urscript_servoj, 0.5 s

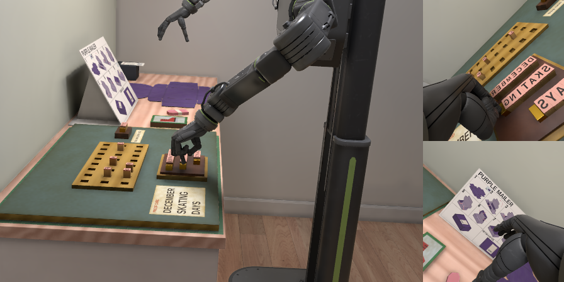R joints -15 133 -7 121 78 -21 59, 475 -352 1101, 0 0 -100, 100 0 0, 81, tips 13 -10 103, 18 89 104, 3 90 105, -11 90 102, -24 88 86. L joints 68 77 -114 123 10 -44 87, 399 308 861, 0 0 -100, -100 1 0, 0, tips 18 -37 67, 15 -39 104, 5 -37 62, -8 -34 56, -18 -33 50. Torso joints 798. Base. Camera 359 1654 1343, -2 -95 -30, -100 0 6
servoj([-0.2623, 2.3267, -0.1171, 2.1185, 1.3628, -0.3684, 1.0382]) # right
rq_move(0) # right
set_thumb([0.013, -0.010, 0.103]) # right
set_index([0.018, 0.089, 0.104]) # right
set_middle([0.003, 0.090, 0.105]) # right
set_ring([-0.011, 0.090, 0.102]) # right
set_little([-0.024, 0.088, 0.086]) # right
servoj([1.1891, 1.3502, -1.9932, 2.1461, 0.1823, -0.7677, 1.5220]) # left
rq_move(255) # left
set_thumb([0.018, -0.037, 0.067]) # left
set_index([0.015, -0.039, 0.104]) # left
set_middle([0.005, -0.037, 0.062]) # left
set_ring([-0.008, -0.034, 0.056]) # left
set_little([-0.018, -0.033, 0.050]) # left
set_torso([0.798])
set_base([0.000, 0.000, 0.0000])

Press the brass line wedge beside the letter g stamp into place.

servoj([-0.2715, 2.3305, -0.1094, 2.1130, 1.3685, -0.3684, 1.0368]) # right
servoj([1.2053, 1.3254, -2.0449, 2.1093, 0.1401, -0.7456, 1.5714]) # left
set_thumb([0.018, -0.038, 0.068]) # left
set_index([0.015, -0.040, 0.105]) # left
set_middle([0.006, -0.037, 0.063]) # left
set_little([-0.019, -0.033, 0.050]) # left
set_base([0.000, 0.000, -0.0002])
